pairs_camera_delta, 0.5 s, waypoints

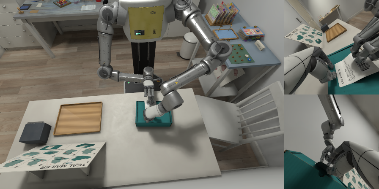R 55 43 867, -2 100 -2, -3 -2 -100, 17, tips 16 33 135, 25 67 136, 7 66 135, -11 43 71. L 49 141 827, 1 51 86, 97 -20 10, 4, tips 16 -36 134, 17 -67 135, 7 -47 80, -11 -43 71. Base. Camera 873, -1 -52 -86

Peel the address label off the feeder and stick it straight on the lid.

R: position x=+0 y=+0 z=+0 rotation rx=+0.0 ry=+0.0 rz=+0.0 grip=-10 thumb thumb_x=+0 thumb_y=+2 thumb_z=-1 index index_x=+0 index_y=-9 index_z=-1 middle middle_x=+0 middle_y=-8 middle_z=+0 ring ring_x=+0 ring_y=+0 ring_z=+0 | L: position x=+2 y=+2 z=+4 rotation rx=+0.2 ry=+0.4 rz=-0.3 grip=+4 thumb thumb_x=-1 thumb_y=+2 thumb_z=+1 index index_x=-1 index_y=-3 index_z=+1 middle middle_x=+0 middle_y=+0 middle_z=+0 ring ring_x=+0 ring_y=-1 ring_z=+1 | base forward=+0 left=+0 turn_left=+0.0
